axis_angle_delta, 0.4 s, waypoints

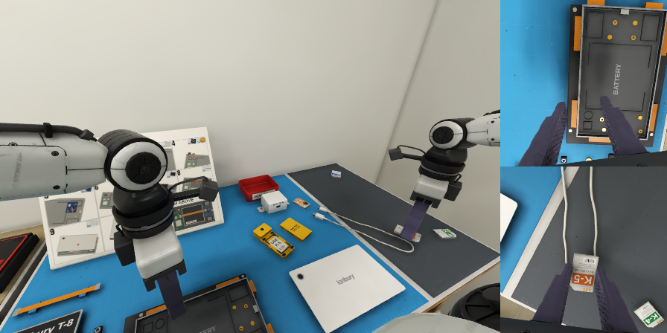R 174 -617 51, -1 0 -100, 8 -100 0, 33. L 383 -80 76, 0 0 -100, -100 10 0, 47. Base. Camera 141 -58 429, 69 -56 -45, -63 -78 0

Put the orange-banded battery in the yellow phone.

right position: 4.3 5.4 0.1; rotation: 0.01 -0.01 1.00 35.6; gripper: 2.2
left position: 0.0 0.0 0.0
base: 0.0 0.0 0.0
